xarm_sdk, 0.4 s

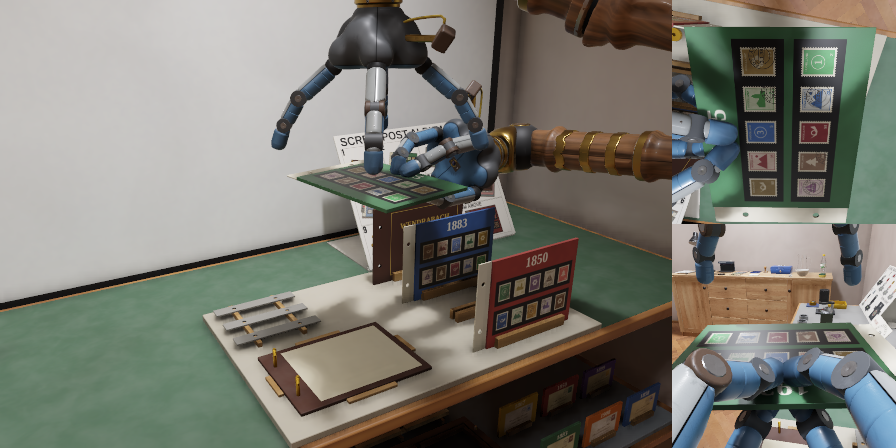R 536 0 291, -17 99 0, 70 12 -71, 4, tips 0 -12 177, 11 -1 177, -1 12 177, -12 1 177. L 521 57 339, 0 0 -100, -82 58 0, 195, tips 0 134 161, 134 0 164, 0 -135 163, -134 0 164. Base. Camera -116 474 506, 82 -45 -34, -49 -87 -2
right.set_servo_cartesian([536.4, 0.3, 290.9, -90.2, -45.0, 9.8])
right.set_gripper_position(17)
right.move_thumb(0.0, -11.8, 176.8)
right.move_index(11.1, -1.1, 176.8)
right.move_middle(-1.0, 11.7, 177.2)
right.move_ring(-11.8, 1.1, 177.2)
left.set_servo_cartesian([520.6, 56.7, 339.1, -179.9, -0.2, -125.2])
left.set_gripper_position(850)
left.move_thumb(0.0, 134.1, 161.4)
left.move_index(134.0, 0.0, 163.6)
left.move_middle(0.3, -135.5, 163.3)
left.move_ring(-134.0, 0.0, 163.6)
base.move(0.0, 0.0, 0.0)

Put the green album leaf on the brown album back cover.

right.set_servo_cartesian([536.2, 0.3, 291.0, -90.1, -45.0, 9.8])
right.set_gripper_position(0)
right.move_thumb(-2.0, 14.2, 156.8)
right.move_index(-24.9, 9.8, 147.8)
right.move_middle(4.0, -27.3, 145.2)
right.move_ring(27.2, -8.9, 144.2)
left.set_servo_cartesian([522.7, 52.7, 304.2, -179.8, 1.1, -125.2])
left.move_thumb(0.0, 134.0, 161.5)
left.move_index(135.2, 0.0, 163.7)
left.move_middle(0.0, -135.2, 163.7)
left.move_ring(-135.2, 0.0, 163.7)
base.move(0.0, -0.2, 0.0)
